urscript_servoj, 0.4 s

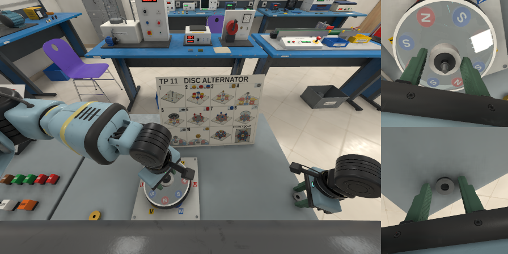R joints 90 89 -93 137 68 -71 -17, 292 -379 13, 0 0 -100, 92 -38 0, 42. L joints 114 28 -101 129 81 -82 -26, 334 81 75, 0 0 -100, -79 61 0, 53. Torso joints 415. Base. Head 0 50. Camera 186 0 518, 64 0 -77, 0 -100 0
servoj([1.5688, 1.5607, -1.6181, 2.3850, 1.1934, -1.2410, -0.2912]) # right
rq_move(157) # right
servoj([1.9868, 0.4956, -1.7649, 2.2563, 1.4163, -1.4253, -0.4528]) # left
rq_move(133) # left
set_torso([0.415])
set_base([0.000, 0.000, 0.0000])
set_head([0.0000, 0.8713])

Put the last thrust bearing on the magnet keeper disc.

rq_move(215) # right
servoj([1.9860, 0.4943, -1.7656, 2.2567, 1.4153, -1.4252, -0.4515]) # left
